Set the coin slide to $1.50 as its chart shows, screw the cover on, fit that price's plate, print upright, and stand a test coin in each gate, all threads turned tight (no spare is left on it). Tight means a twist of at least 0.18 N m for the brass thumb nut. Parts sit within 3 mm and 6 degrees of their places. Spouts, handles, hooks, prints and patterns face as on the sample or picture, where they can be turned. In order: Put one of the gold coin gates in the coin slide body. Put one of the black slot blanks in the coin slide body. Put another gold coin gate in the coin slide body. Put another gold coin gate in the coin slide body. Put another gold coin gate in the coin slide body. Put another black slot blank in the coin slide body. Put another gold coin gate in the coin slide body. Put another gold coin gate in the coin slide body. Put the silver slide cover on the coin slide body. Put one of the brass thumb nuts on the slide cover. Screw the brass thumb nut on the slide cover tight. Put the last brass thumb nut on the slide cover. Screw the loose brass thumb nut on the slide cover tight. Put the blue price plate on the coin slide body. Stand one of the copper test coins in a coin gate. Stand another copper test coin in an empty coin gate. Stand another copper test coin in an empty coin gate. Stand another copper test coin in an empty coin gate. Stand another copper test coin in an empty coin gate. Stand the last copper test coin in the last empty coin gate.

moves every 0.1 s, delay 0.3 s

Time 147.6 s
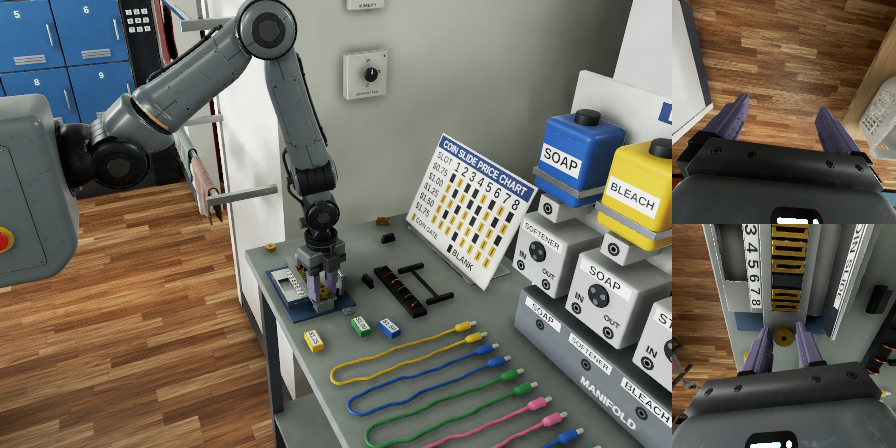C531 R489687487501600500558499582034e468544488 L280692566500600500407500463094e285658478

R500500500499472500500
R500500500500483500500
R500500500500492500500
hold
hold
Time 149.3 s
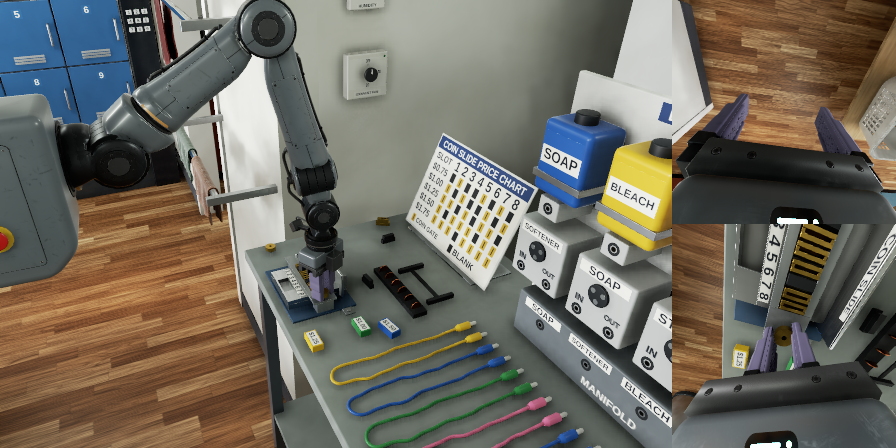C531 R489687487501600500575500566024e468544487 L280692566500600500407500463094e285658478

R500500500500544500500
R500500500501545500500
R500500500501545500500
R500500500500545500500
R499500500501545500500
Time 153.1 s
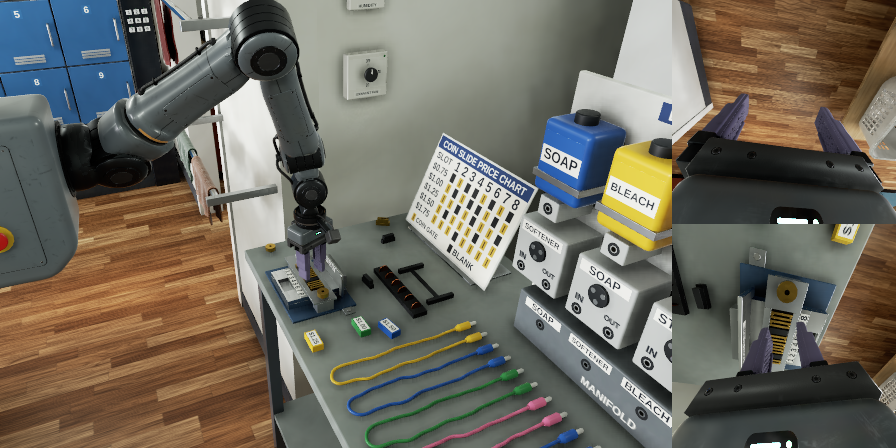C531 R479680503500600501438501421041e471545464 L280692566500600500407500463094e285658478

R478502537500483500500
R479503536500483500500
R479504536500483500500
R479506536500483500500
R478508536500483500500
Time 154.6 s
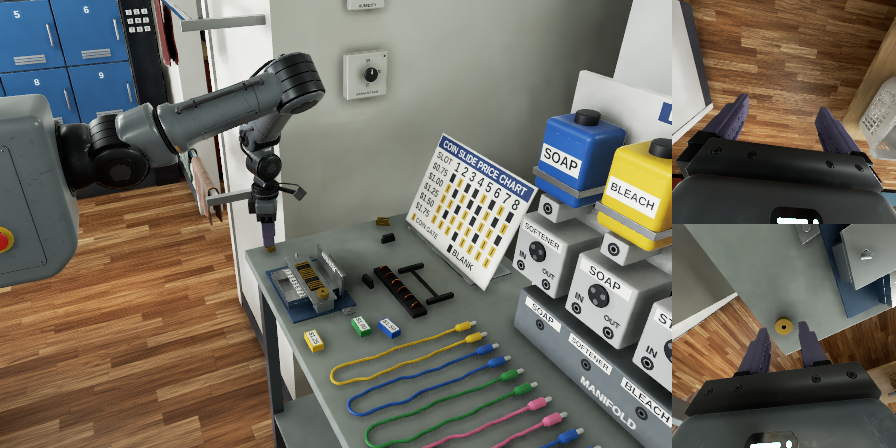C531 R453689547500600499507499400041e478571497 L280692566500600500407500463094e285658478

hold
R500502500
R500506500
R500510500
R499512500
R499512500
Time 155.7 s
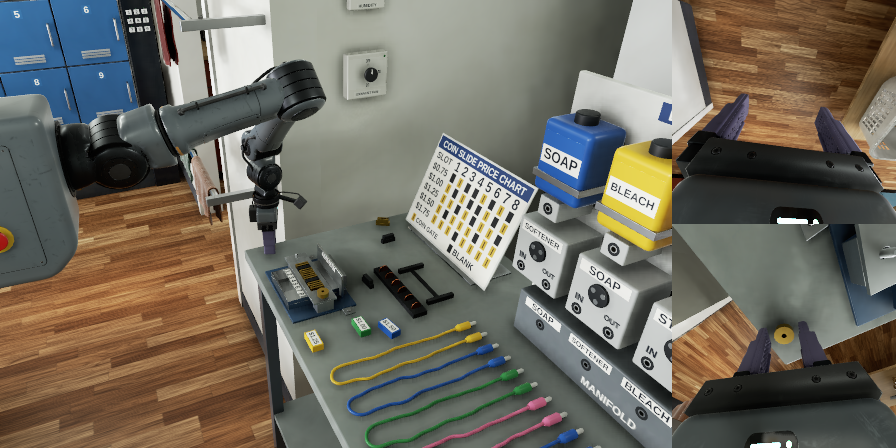C531 R453696547500600500507500400041e478576499 L280692566500600500407500463094e285658478

hold
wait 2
R500497500
R500493500
R501486499500499501500
R503481497500497501500
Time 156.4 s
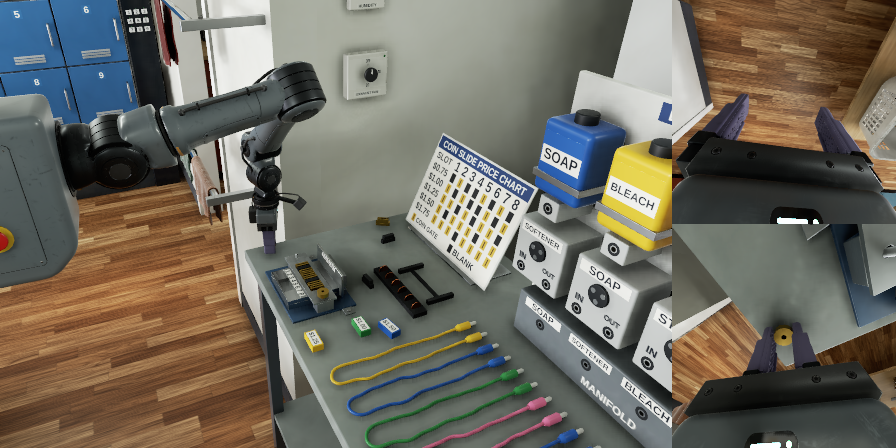C531 R452695547501600500507500400025e478576499 L280692566500600500407500463094e285658478

R508481492500492500500
R511485487499487500500
R514489484499485500500
R516491482500484500500
R517491481500483500500
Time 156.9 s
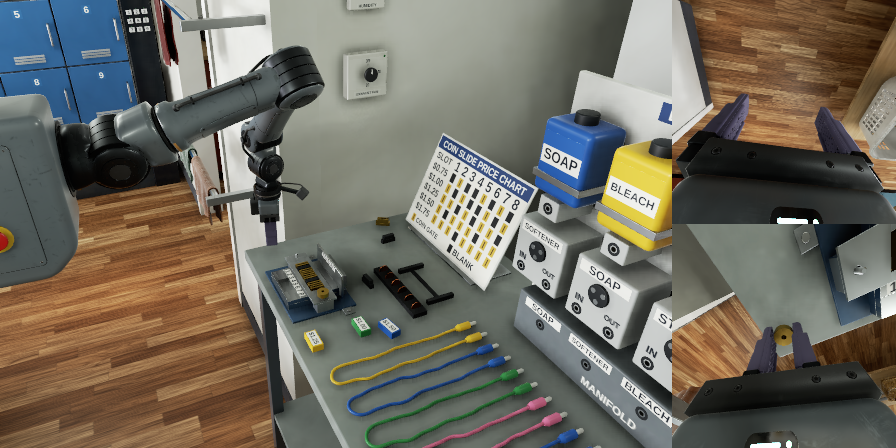C531 R456687544500600500519500402025e477566495 L280692566500600500407500463094e285658478

R517491481500483500500
R517492482500484500500
R516493482500484500500
R515494483500484500500e496487488
R514495484500485500500
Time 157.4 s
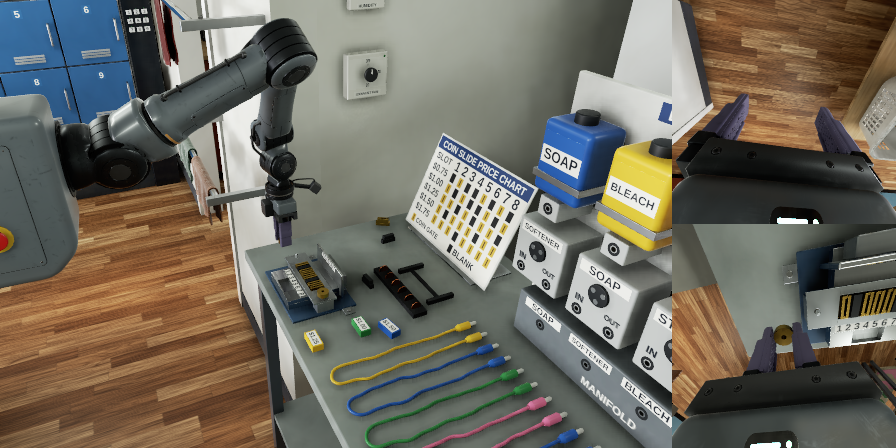C531 R465682534500600500549500413025e474554488 L280692566500600500407500463094e285658478

R511500488500488500500
R507504492499493500500
R503504496499497500500
R501503499500499500500
hold
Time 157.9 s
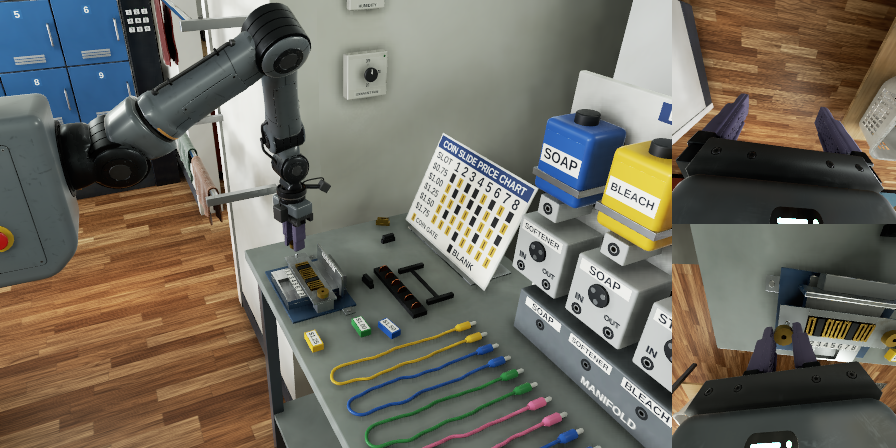C531 R472681526500600499569499427025e472549484 L280692566500600500407500463094e285658478

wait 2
R500501500
R500503500501499500500
R500504500
R500504500
R500504500
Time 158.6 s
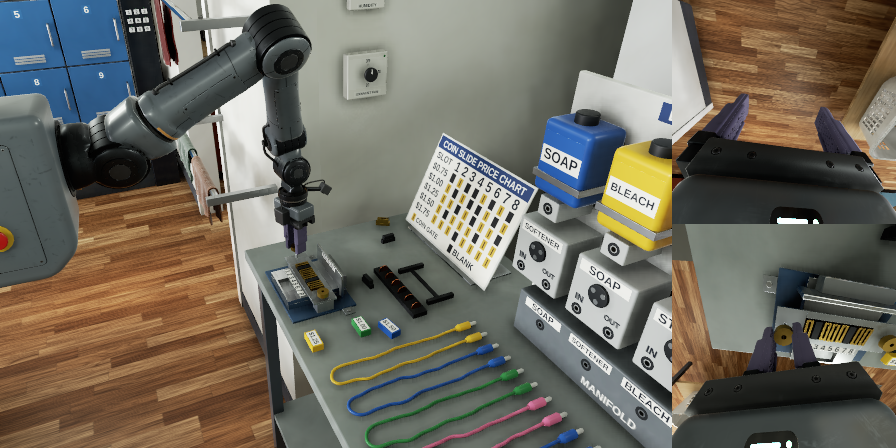C531 R472682526500600500570500428025e473550484 L280692566500600500407500463094e285658478

R500505500
R500505500
R500504500
R500504500
R500504500
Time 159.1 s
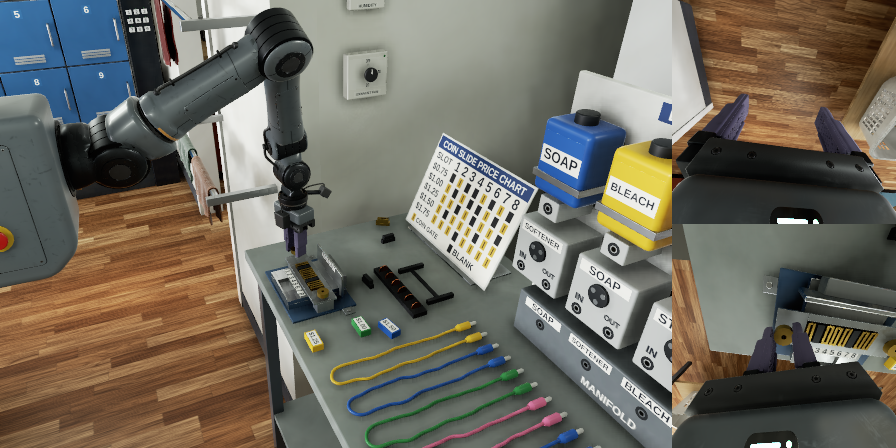C531 R472685526500600500570500428025e473552485 L280692566500600500407500463094e285658478

R500500500
hold
hold
hold
hold
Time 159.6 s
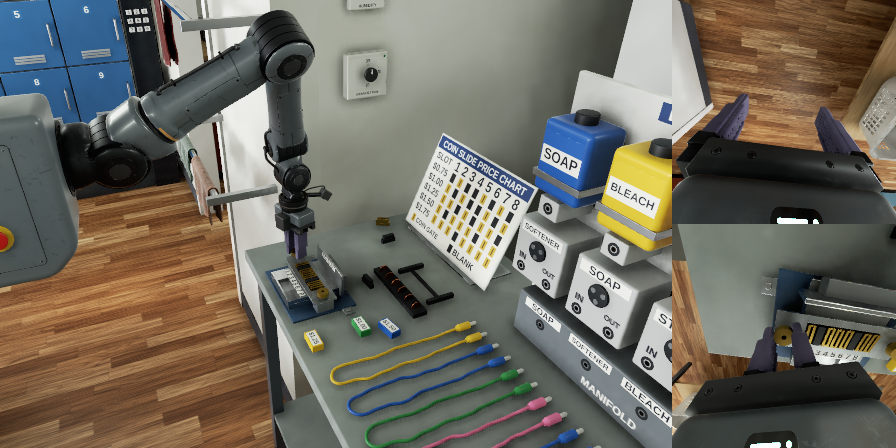C531 R472686526500600500569500428025e474552486 L280692566500600500407500463094e285658478

hold
R499500500500511500500
R499500500500524500500
R499500500501536500500
R499500500501545500500
R499500500500549500500
R499500500500550501500
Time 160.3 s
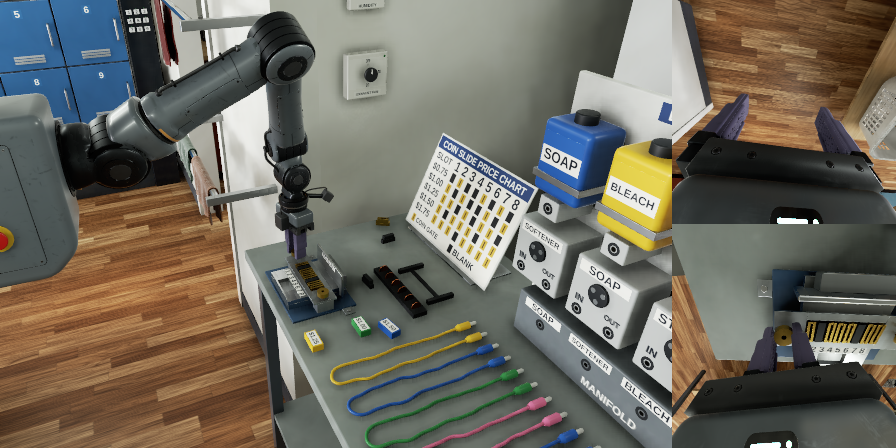C531 R472686526500600500549500413025e475553484 L280692566500600500407500463094e285658478

R499500500500549501500
R499500500500549500500
R499500500500550500500
R499500500501550501500
R499500500501549501500
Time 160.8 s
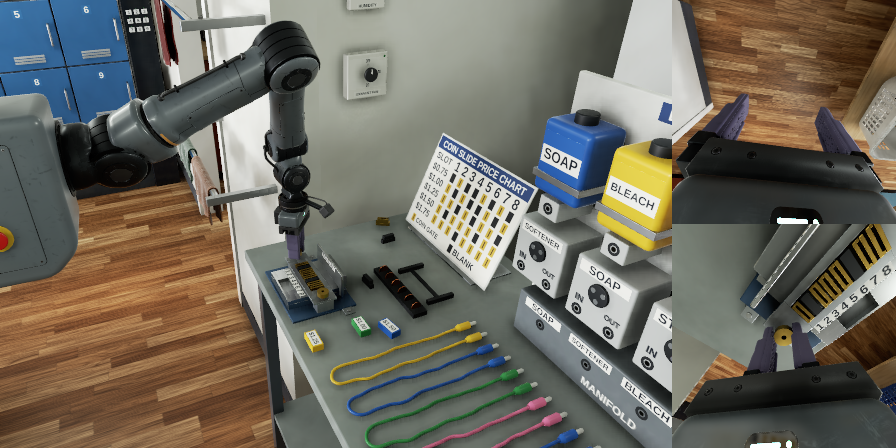C531 R472686526501600500459500409024e477556481 L280692566500600500407500463094e285658478

R499500500500549500500
R499500500500550500500
R499500500500549500500
R499500500500545500500e504508492
R499500500501539500510
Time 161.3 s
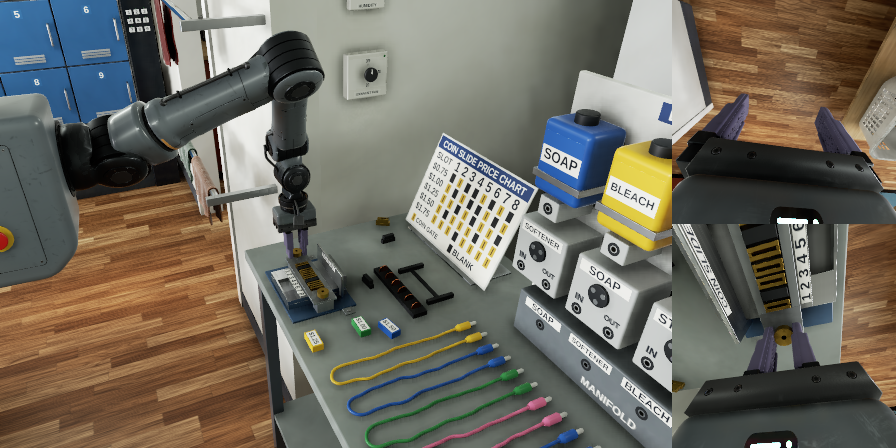C531 R472686526501600500402501480024e479560477 L280692566500600500407500463094e285658478

R499500500500528500500
R500500500500516500500
R499500500500497500500
R500500500500478500500
R501500500500462500500
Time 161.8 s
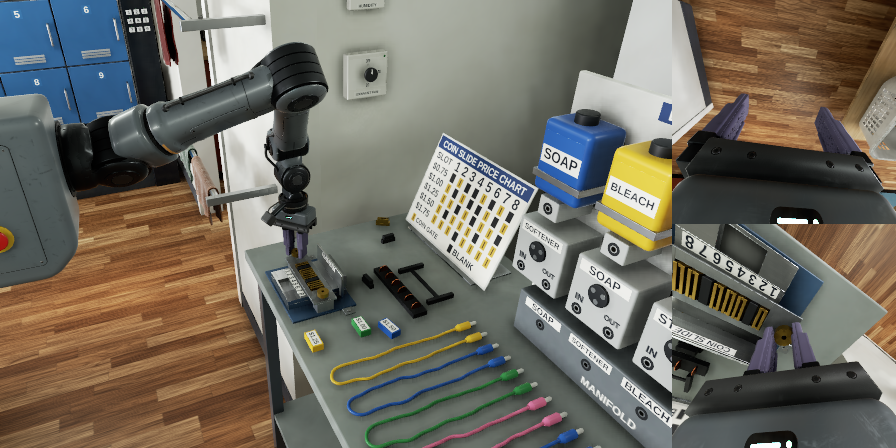C531 R472686526500600499413501549024e480563475 L280692566500600500407500463094e285658478

R501499500500452500500
R500500500500448500500
R500500500500447500500
R500500500500447500500
R500500500500447500500
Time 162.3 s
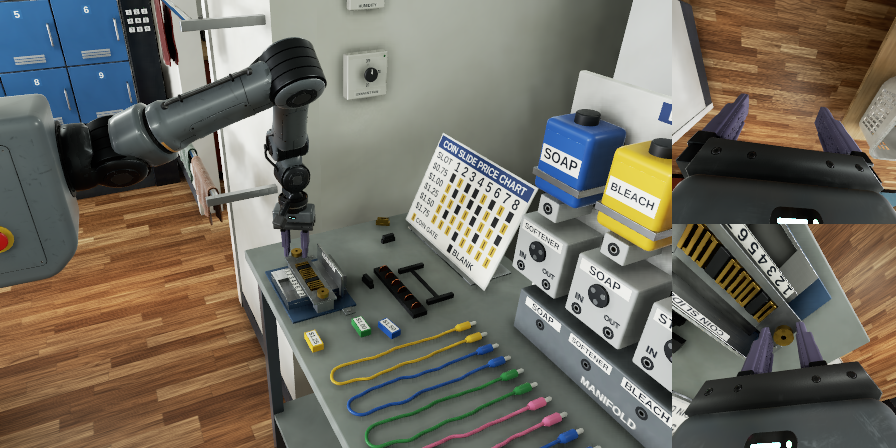C531 R472686526500600500402500480034e479560477 L280692566500600500407500463094e285658478

R500500500500446500500
R500500500500447500500e497495505
R500500500500447500500
R500500500500447500500
R500500500500447500500
